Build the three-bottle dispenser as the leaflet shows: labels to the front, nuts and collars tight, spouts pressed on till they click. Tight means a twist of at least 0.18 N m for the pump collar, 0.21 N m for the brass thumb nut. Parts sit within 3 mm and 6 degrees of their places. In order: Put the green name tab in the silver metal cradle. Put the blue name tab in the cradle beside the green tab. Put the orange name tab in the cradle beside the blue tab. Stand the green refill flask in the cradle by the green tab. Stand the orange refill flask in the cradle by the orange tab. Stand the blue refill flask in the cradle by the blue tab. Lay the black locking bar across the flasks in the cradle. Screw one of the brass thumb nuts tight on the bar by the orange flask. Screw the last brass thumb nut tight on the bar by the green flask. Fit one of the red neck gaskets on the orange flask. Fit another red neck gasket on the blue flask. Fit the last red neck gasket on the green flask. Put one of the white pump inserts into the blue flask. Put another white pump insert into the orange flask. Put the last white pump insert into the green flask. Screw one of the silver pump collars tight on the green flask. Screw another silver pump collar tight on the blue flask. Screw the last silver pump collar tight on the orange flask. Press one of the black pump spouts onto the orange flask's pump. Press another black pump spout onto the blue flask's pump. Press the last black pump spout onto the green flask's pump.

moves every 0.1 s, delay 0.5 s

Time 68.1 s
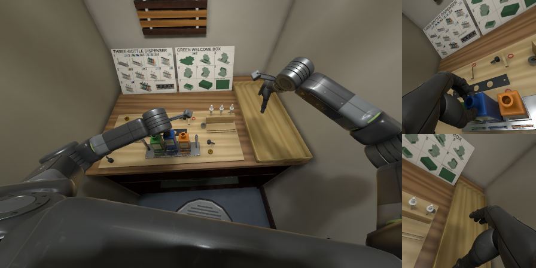C555 R570604366500600500520500598096t515488623i521606624m504606625r487607622l472604602e615568281 L461626339500600500538500408017t515469624i524436625m506438625r490458556l478458551e398597290

hold
hold
hold
L500500498501501500500
L500501497502503500500
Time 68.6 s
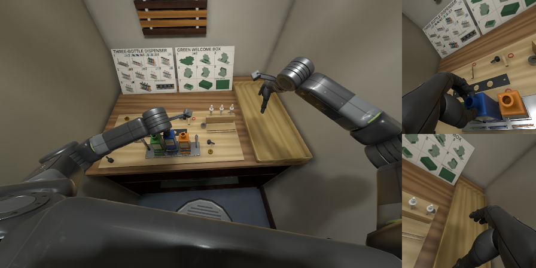C555 R570604366500600500520500598096t515488623i521606624m504606625r487607622l472604602e615568281 L461626340500600500538500408017t515469624i524436625m506438625r490458556l478458551e398597290

L499502497503503500500
L499502498502502500500
L500502499
L500503500
L500505499
